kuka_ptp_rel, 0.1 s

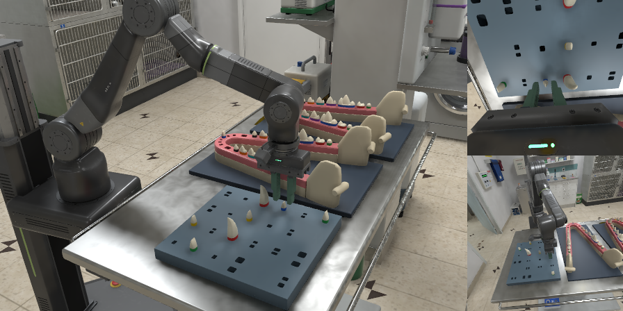R joints -5 47 65 0 67 -76, 662 -15 929, 0 0 -100, -99 17 0, 25. Torso joints 428. Base. Camera 907 -880 1494, -35 82 -45, 93 37 -5

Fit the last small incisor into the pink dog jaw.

PTP_REL {A1 -0.05, A2 0.46, A3 0.33, A4 0.00, A5 -0.79, A6 0.05}
